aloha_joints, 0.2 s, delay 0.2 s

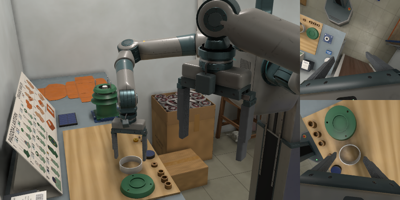R joints 85 28 -108 107 -101 72 18, 545 -100 64, 0 0 -100, 90 -44 0, 110. L joints 126 72 -100 106 -72 110 -110, 478 478 438, 0 0 -100, -54 84 0, 128. Torso joints 764. Base. Camera 748 1001 770, -24 -90 -38, -96 27 -2
[2.203, 1.262, -1.737, 1.859, -1.258, 1.925, -1.928, 1.00, 1.485, 0.483, -1.888, 1.860, -1.754, 1.254, 0.309, 0.86, 0.764, 0.000, 0.000, 0.000]

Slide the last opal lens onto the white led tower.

[2.203, 1.261, -1.737, 1.858, -1.257, 1.926, -1.927, 1.00, 1.456, 0.470, -1.918, 1.834, -1.790, 1.219, 0.313, 0.86, 0.764, 0.000, 0.000, 0.000]
